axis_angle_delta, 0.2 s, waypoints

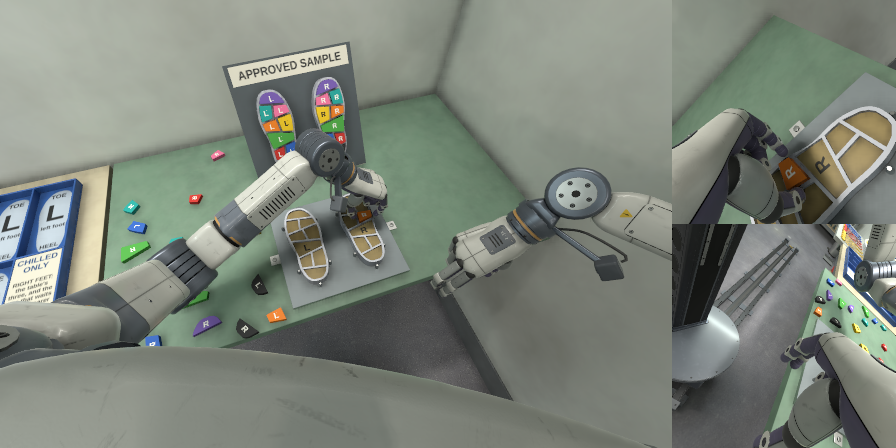R 365 -188 107, 0 1 -100, -49 87 1, 86, tips 15 -4 124, 24 98 126, 6 98 126, -10 40 66, -22 39 60. L 526 12 45, 0 3 -100, -34 94 3, 24, tips 15 -19 124, 15 -74 125, 6 -43 69, -10 -41 61, -22 -40 55. Base. Head 10 57. Camera 119 12 624, 53 9 -84, 17 -99 0

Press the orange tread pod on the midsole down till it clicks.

right position: 0.0 0.0 0.0; gripper: 8.7; thumb: 0.0 -0.1 0.0; index: 0.0 0.0 0.0; middle: 0.0 0.1 0.0; ring: 0.0 0.0 0.0; little: 0.1 0.1 -0.1
left position: 0.2 -0.3 1.3; rotation: -0.54 -0.52 0.66 0.5; gripper: 2.5; thumb: 0.0 0.1 0.0; index: 0.0 0.0 0.0; middle: 0.0 0.0 0.4; ring: 0.0 0.0 0.2; little: 0.0 0.0 0.1
base: 0.0 0.0 0.0
head: 0.4 0.0
